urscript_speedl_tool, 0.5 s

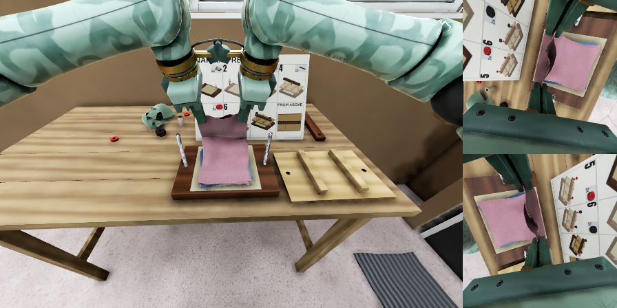R 28 190 363, -15 94 29, -4 -30 95, 2. L -77 190 357, 13 94 30, 4 30 -95, 2. Base. Head -3 41. Camera 362, 0 66 75, 100 0 0

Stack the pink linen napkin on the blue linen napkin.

speedl(in_tool([-0.003, -0.087, 0.013, -0.56, 0.00, -0.07]), a=5) # right
rq_move(255) # right
speedl(in_tool([-0.002, 0.088, 0.014, 0.55, -0.01, 0.08]), a=5) # left
rq_move(255) # left
set_base([0.000, 0.000, 0.000])
set_head([0.00, 0.00])
